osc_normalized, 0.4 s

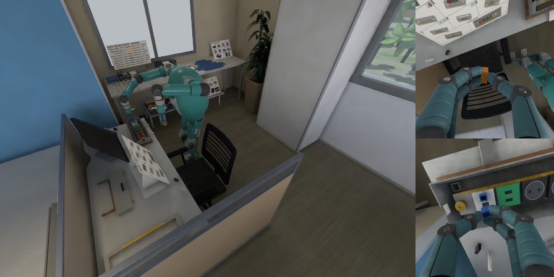R 543 -107 843, -1 -1 -100, 15 99 -1, 3, tips 0 -11 145, 12 14 146, -12 4 146. L 371 484 1116, 1 0 -100, -37 -93 -1, 7, tips 0 11 145, 12 -12 146, -12 -13 146. Base. Camera 599 1490 1815, -37 -65 -66, -86 51 -3

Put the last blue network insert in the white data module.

[0.007, 0.001, -0.035, -0.003, -0.007, -0.001, 1.00, 0.000, -0.035, 0.018, 0.000, 0.019, 0.012, 0.000, 0.015, 0.008, 0.000, 0.000, 0.000, 0.000, 0.000, 0.000, 1.00, 0.000, 0.000, 0.000, 0.000, 0.000, 0.000, 0.000, 0.000, 0.000, 0.000, 0.000, 0.000]
